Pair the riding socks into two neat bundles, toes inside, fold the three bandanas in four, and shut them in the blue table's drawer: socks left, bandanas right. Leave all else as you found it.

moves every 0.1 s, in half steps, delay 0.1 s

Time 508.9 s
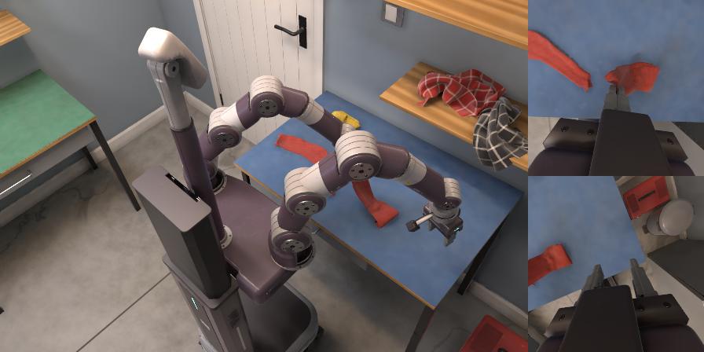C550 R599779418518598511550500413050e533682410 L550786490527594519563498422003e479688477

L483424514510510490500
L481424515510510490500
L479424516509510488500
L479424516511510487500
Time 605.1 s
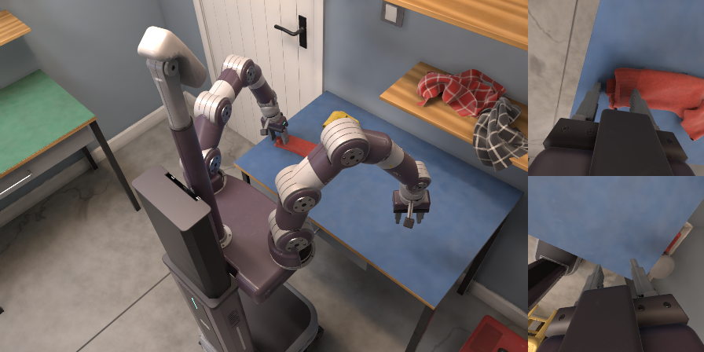C550 R581785436510599510599491490050e527679417 L485828571515599503584489446054e459712535

hold
L500500500
L500502500501500502492
L501500497
L504500495500500500492
L506500494
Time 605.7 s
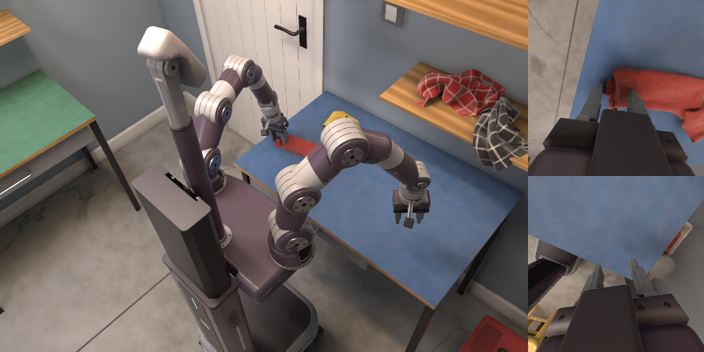C550 R581785436510599510599491490050e527679417 L485828571514599503584490446038e460713535

L506500494502500499493
L506500494
L506500494500500500492
L506500494
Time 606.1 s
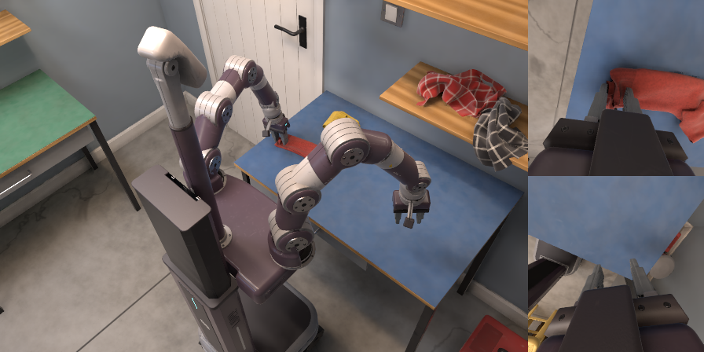C550 R581784436510599510599491490050e527679417 L487828570514599504584490446023e461713535

L506500494500500500492
L506500494
L506502494500500500494
L506502494
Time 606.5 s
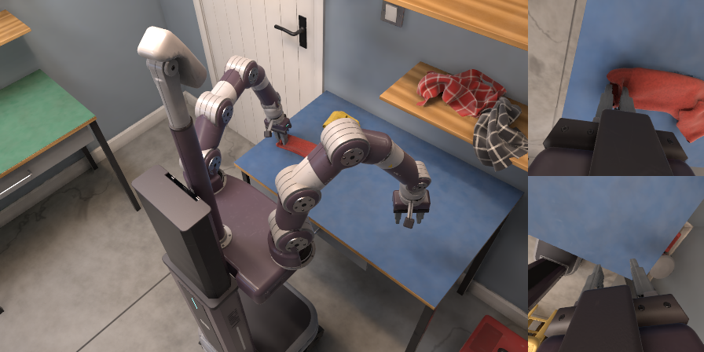C550 R581784436510599510599491490050e527679417 L488828569514599504584490446009e462713534

L506502494500500500495
L506502494
L505502493
hold
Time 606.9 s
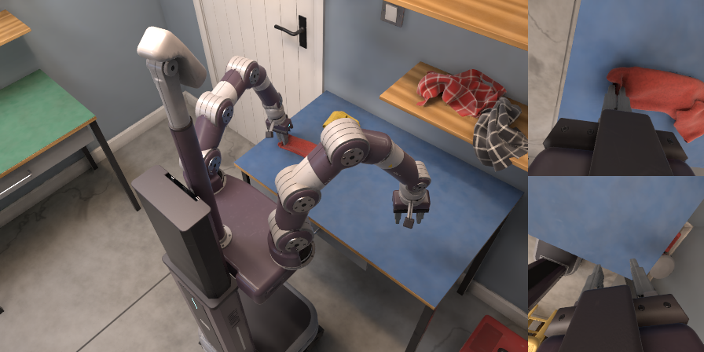C550 R581784436510599510599491490050e527679417 L489828568514599504584490446005e462713534

hold
L501502497
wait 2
L505488497500504500500
L511472498500508500500
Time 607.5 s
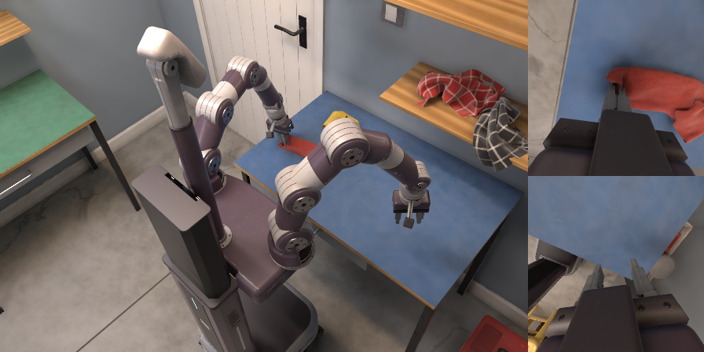C550 R581784436510599510599491490050e527679417 L490828568514599504583490446005e463712533

L516454500503512501500
L520442498503514501500
L526440492502514503500
L529444486502516503500
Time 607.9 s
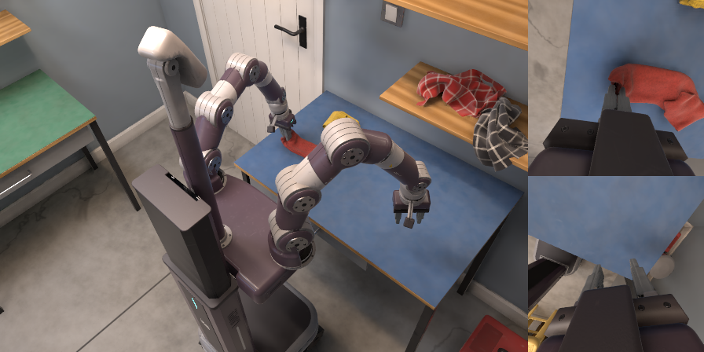C550 R581784436510599510599491490050e527679417 L494818567514599504578492438005e463705528

L530448480502516503500
L533452474501516502500
L536454470501516502500
L536458466502516503500
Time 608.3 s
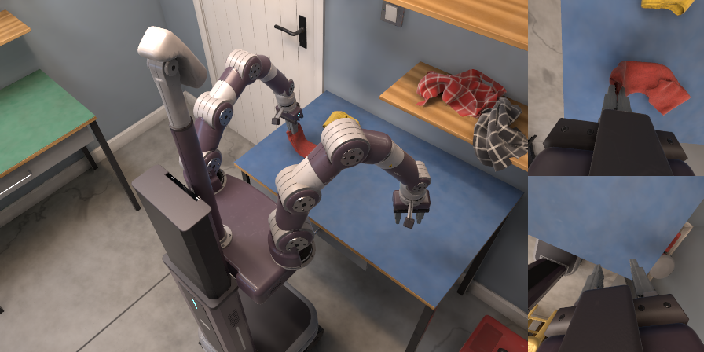C550 R581785436510599510599491490050e527679417 L501807563512599505571495430005e465699522

L535466461502514503500
L538470457503514501500
L539478455503516501500
L537484451501516502500
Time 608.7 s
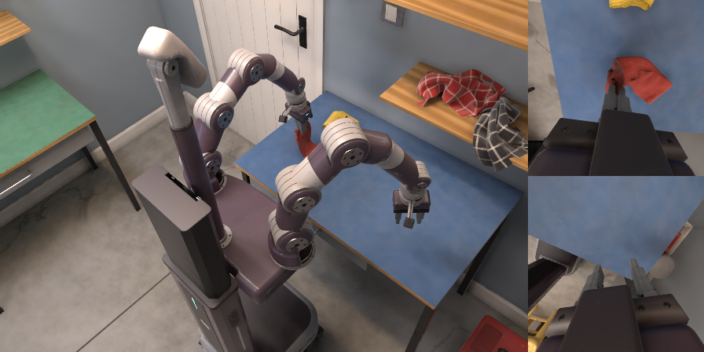C550 R581785436510599510599491490050e527679417 L509800556510599505564498423005e468696516

L536492450501516502500
L535498448502516503500
L531504445502516503500
L529510446501516502500
